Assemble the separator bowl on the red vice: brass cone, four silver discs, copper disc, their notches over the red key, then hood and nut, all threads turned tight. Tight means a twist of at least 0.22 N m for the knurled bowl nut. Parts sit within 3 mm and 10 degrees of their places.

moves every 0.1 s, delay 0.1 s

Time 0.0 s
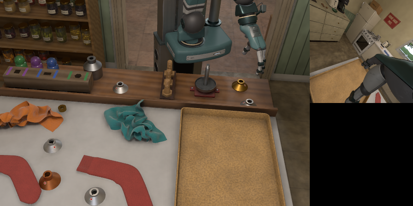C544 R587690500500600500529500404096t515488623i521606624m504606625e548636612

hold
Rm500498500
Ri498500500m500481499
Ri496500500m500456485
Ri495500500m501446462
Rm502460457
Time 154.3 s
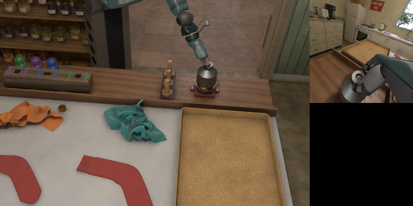C544 R560746566542591505509501400022t516520624i516571626m507545563e490651653

hold
R499498500
hold
hold
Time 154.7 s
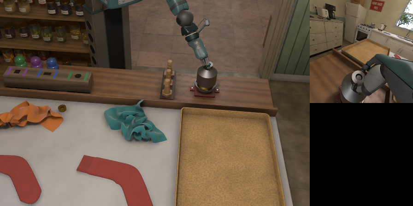C544 R560746566542591505509501400022t516520624i516571626m507545563e490651653

hold
R500501501498499500500
R500504502497498500500
R500506501
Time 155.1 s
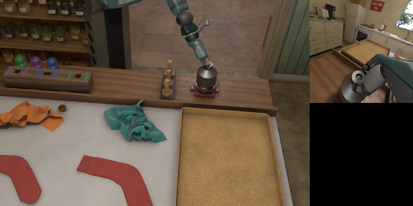C544 R560746566542591504510500400022t516520624i516571626m507545563e490651653

R500507500
R500507500
R500507500
R500504501
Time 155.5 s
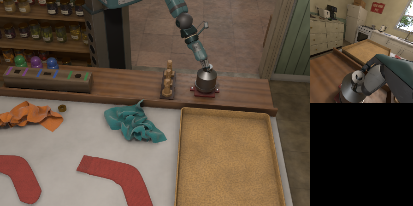C544 R560750567542591503511498401022t516520624i516571626m507545563e491653652

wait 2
R499500500
R500501500t502518496i502481495
Rt500506499i500493499
Rt500499500i500501500
Rt500497500i500503500
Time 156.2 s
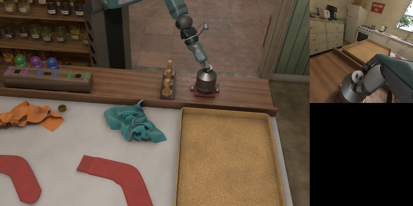C544 R560751567542591503511498401023t516520624i515571626m507545563e491653652

Rt500496500i501505500
Rt499492500i500509499m500499505
Rt499495500m500499506
Rt499498500i499503500m500500506
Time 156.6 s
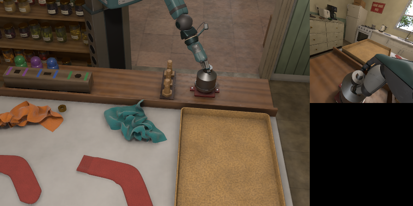C544 R560751567542591503511499401031t516515624i516577626m507544564e491653652

Rm500500506
Rt500501500i500499500m500500505
hold
Rm499500502
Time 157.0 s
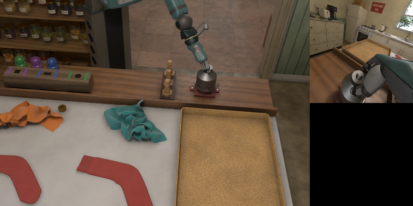C544 R560751567542591503511498401034t515513624i515580625m507544573e491653652

R500497500
R500484500m500500501
R499470500501500501500
R497461499
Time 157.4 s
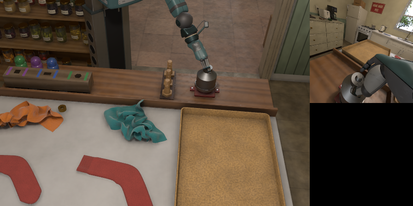C544 R560747567542591503511499401034t515513624i515580625m506544574e490651652

R493461495501501501500
R480476484500501503500
R465494473500502506500
R455507467500502507500
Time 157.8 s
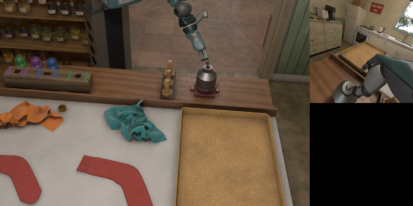C544 R551734561537593503509500400034t515513624i515580625m506544574e485645653

R451511467499502507500
R448512468499501507500
R447512470499501508500
R445513471499501507500
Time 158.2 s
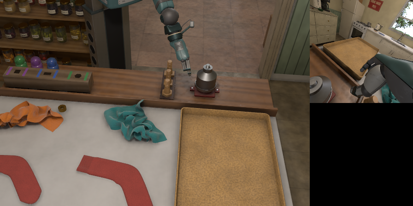C544 R530739547527596502507500400034t515513624i515580625m506544574e478650647

R444513474499501507500
R444512476500500508500
R443513478500500508500
R442513480499500507500
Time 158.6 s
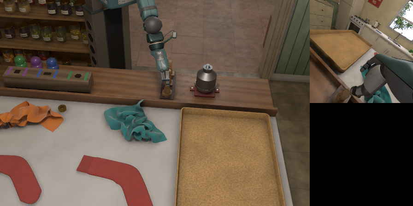C544 R509744538518598502507500400034t515513624i515580625m506544574e472653642

R441513482499500507500
R441512484499499507500
R441513486499499508500
R440513488499499507500
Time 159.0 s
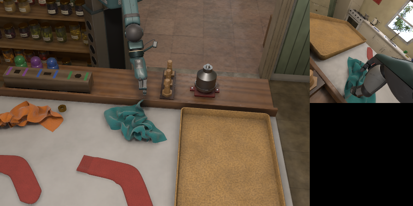C544 R481751530506600500507500400034t515513624i515580625m506544574e460658636

R440512491499499507500
R439512493500499507500
R439512495499499507500
R439513497499499507500
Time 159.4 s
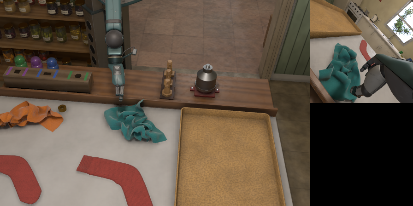C544 R458755527496600500508500400034t515513624i515580625m506544574e453661634

R439513500499499507500
R439513502499499507500
R439513504499500507500
R439513506499500507500
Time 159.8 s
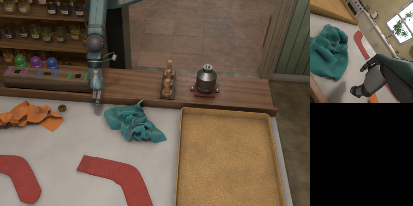C544 R429762528485599498509500400034t515513624i515580625m506544574e440665633

R439513508500500508500
R439513511500500508500
R442514512499500507500
R450516512499501506500
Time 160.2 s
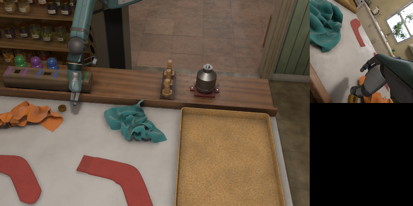C544 R406767531475597498509500400034t515513624i515580625m506544574e432667633

R460520511499501505500
R476522507500500503500
R490520502
R497513501
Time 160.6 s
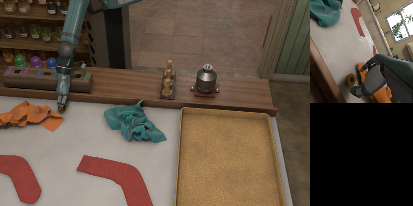C544 R393775535470595498508500400034t515513624i515580625m506544574e424672634

hold
hold
hold
R500504500500501499500t500505500i500495500
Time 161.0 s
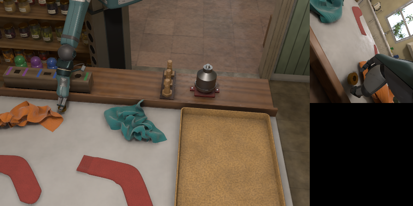C544 R392777535469595498508500400034t515513624i515580625m506544574e424675633

R500509500500502498500
R500512500500503498500i500495500
R500511500500503498500t500504500i500495500
R500506500t500504500i500495500
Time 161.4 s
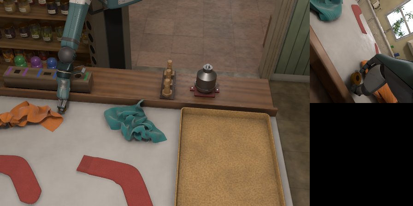C544 R392781535472596499505500400027t515518624i515575625m506544574e423677633

R500502500t500504500i500495500
Rt500504500i500501500
Rt500504500
Rt500502499i500495499
Rt501506499i501491499m500500497
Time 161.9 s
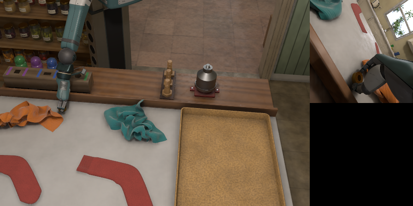C544 R392782535472596499504500400021t515522624i515573625m506544574e423679632

Ri501490499
Rt501508499m500500497
Rm500500497
Rm500500497
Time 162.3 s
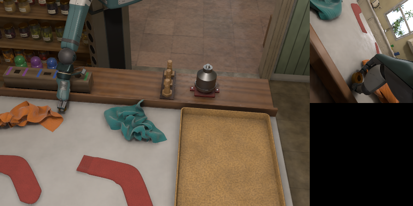C544 R392782535472596499504500400020t515522624i516570626m507544571e423679632

R500498500m500500497
R500496500
R501490500t500508498m500500497
R505484499500499500500
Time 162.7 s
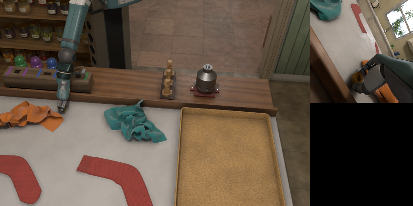C544 R392780535472596499505500400020t515522624i515571626m507544567e423677633

R516478496500498500500m500500497
R529476493500496500500
R542476490500493500500
R552475488500492500500t501508499m500501498
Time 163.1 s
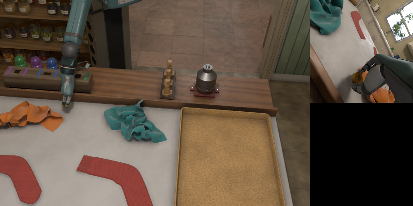C544 R401772533473596497509500400020t515522624i515571626m507544564e427672633

R557475490500491500500
R559474492500491500500
R560474494500491500500
R561474495500491500500
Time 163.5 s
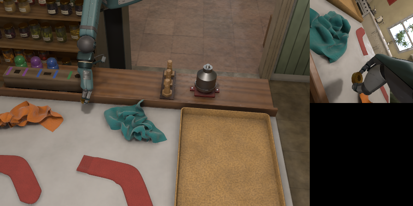C544 R425761528473596494522500403020t515522624i515571626m507545563e437664634

R562474497500491500500
R562474499500491500500
R561474502500491500500
R561474504500491500500
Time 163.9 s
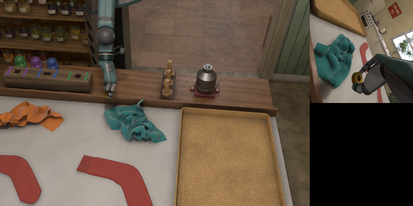C544 R450750527474596490536500407020t515522624i515571626m507545563e448658636

R561475507501491500500
R561477509500491500500
R562482511500490500500
R563486513500490500500
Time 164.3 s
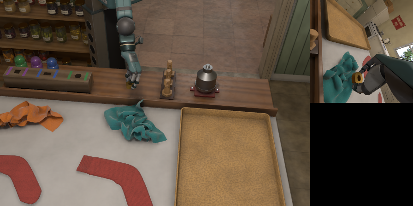C544 R476740530476596486548500412020t515522624i515571626m507545563e458652639

R565492515500490500500
R564496517500490499500
R563498520500490499500
R563499523500490500500
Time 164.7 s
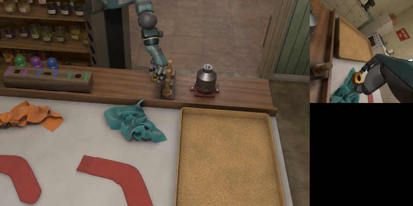C544 R506737537478596482562500422020t515522624i515571626m507545563e471650644

R562500526500490500500
R560500528500490500500
R559500530500490500500
R558500532501490500500
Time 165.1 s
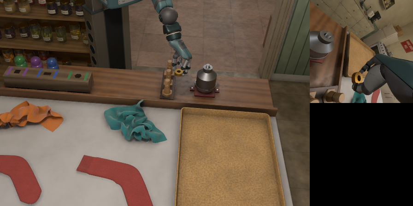C544 R532737548481596479574500432020t515522624i515571626m507545563e481650648

R556500534501490500500
R553500535500491499500
R546500532500492499500
R537500527500493500500
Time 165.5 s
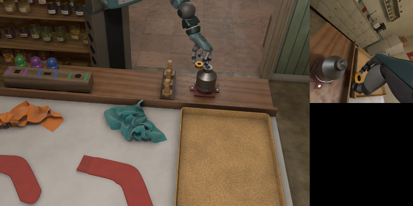C544 R554737562484596477582500443020t515522624i515571626m507545563e490650653

R525504519500495500500
R514508511
R506507505500499500500
hold
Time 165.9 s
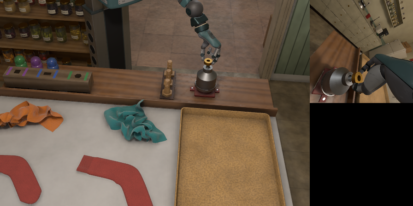C544 R561740567485596477585500447020t515522624i515571626m507545563e493651655

hold
hold
R500503500
R500506499
R500507499
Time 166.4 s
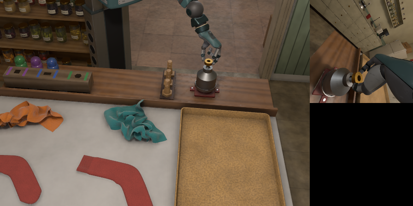C544 R561741567485596477585500447020t515522624i515571626m507545563e493651655

R500506500
R499506501
R499506500
R500504500
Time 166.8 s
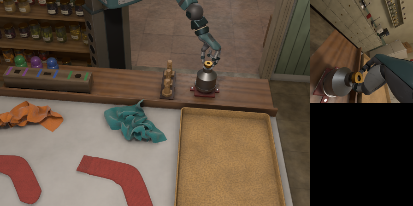C544 R561743567485596476585500447020t515523624i515571626m507545563e494652654

hold
hold
hold
R499502499505508497500
R499502498510515493500
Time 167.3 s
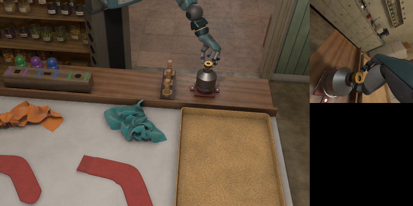C544 R561744567486596477584500446020t515523624i515571626m507545563e494653654

R499501498511519491500
R498501498511520490500
R497501498510520490500
R497501498509520489500
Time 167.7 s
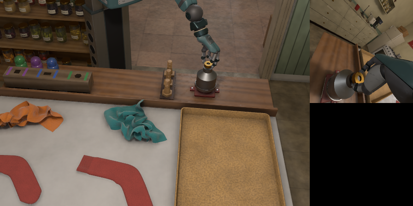C544 R561744567494600493569499428020t514523624i515570626m507545563e493654653

R497501498508520488500
R497501499508519488500
R497500499506516490500t503507499i500492498
R498500500504512492500
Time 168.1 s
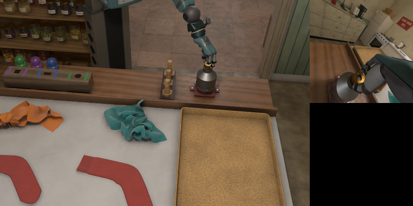C544 R561744567513599506542500409020t514523624i516570626m507545563e492653652

R498500500502507495500
R499500500
hold
hold
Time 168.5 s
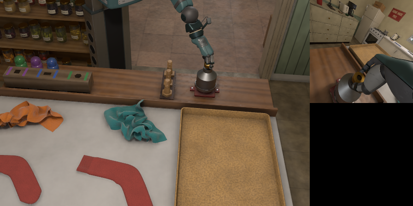C544 R561744567520598507534500406020t516523624i515571625m507545563e491652653

Rt501503499i501496499
Rt499500500i501500500
Rt500498500i500502500
Rt500496500i499504500
Rt500489500i499510500m500499503
Rt500480500i500520500m500499507
Ri501516500m500499508
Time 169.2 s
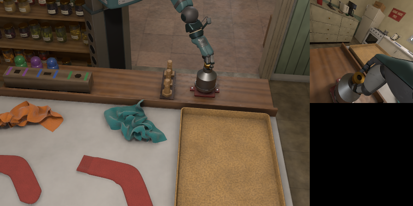C544 R560744567520598507534500406032t515515624i514579626m507544564e491652653

Rt500490500m500500506
Rm500500505
hold
R500500499
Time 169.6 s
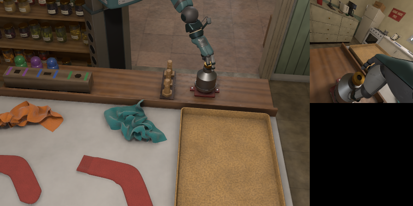C544 R560744567520598507534500406051t515501624i515592625m507544572e491652653

R501500497
R501501496
R501501496
R502500495
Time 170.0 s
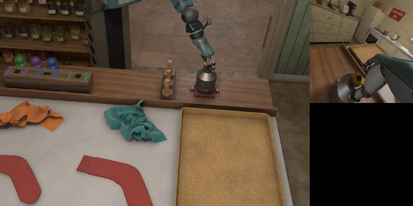C544 R561744566519598507534500406052t515501624i515592625m507543574e492653652

R502499495
R501500495
R501500496
R501500496
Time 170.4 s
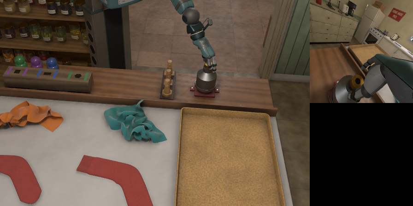C544 R561744564519598507534500406052t515501624i515592625m507543574e492655651

R502500495
R502500495
R502500495500501500500
R503500496
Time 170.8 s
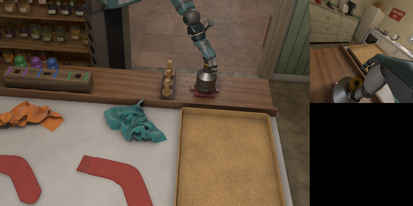C544 R562744562519598507534500406052t515501624i515592625m507543574e492657650

R506500497500500500500
R509500497500499500500
R510500497t501505501
R509500496t502507501
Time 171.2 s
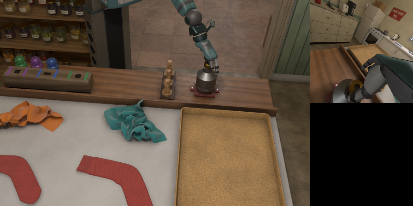C544 R565744561519598508534501406057t514495624i515592625m507543574e494661649

R507500494t502509501
R506500493t501511501
R505500492t498512501
R503500490t496512501
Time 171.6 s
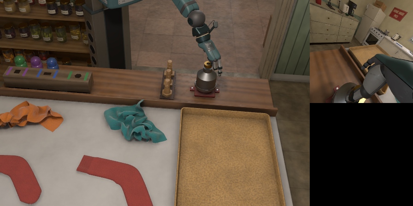C544 R567744559519598508534501406057t519496624i515592625m507543574e495664648

R501501490t494511501
R499501491499500500500t491510500
R496501491t489506500
R494502492500500500500t487502500
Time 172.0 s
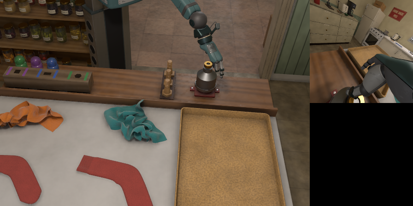C544 R568744555520598507534500406044t522509625i515592625m507543574e495669646

R493502494500501500500t487497499
R494502497t488493499
R493503499t491490499
R492503500500500500500t494489499
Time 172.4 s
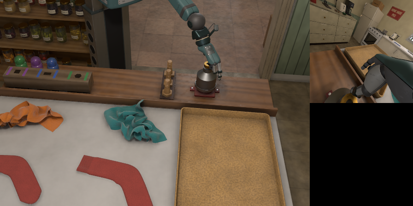C544 R566744552520598507532500405041t513512625i515592625m507543574e494670645

R491502501500501500500t497487499
R491501503t500486499
R492501505t501485499
R493501506t504486499
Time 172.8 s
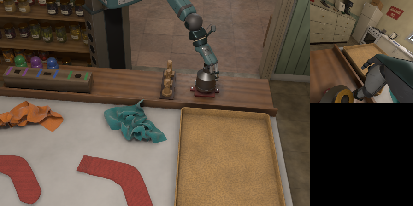C544 R562744552520598507531500405046t507507624i515592625m507543574e493667645

R494501507t506488499
R495500508t508492499
R497500509t509495499
R499499508t509498500
